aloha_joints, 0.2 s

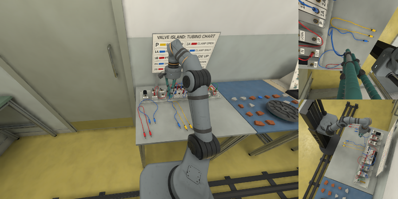R joints 38 -47 32 52 -48 132 -12, 542 -35 166, -16 -2 -99, -44 -89 9, 14. Torso joints 597. Base. Head -5 44. Camera 22 162 635, 72 -6 -69, -9 -100 0
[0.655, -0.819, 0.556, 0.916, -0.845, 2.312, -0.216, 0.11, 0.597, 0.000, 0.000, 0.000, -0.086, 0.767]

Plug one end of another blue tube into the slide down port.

[0.760, -0.951, 0.546, 0.888, -0.715, 2.086, -0.042, 0.00, 0.597, 0.000, 0.000, 0.000, -0.086, 0.767]
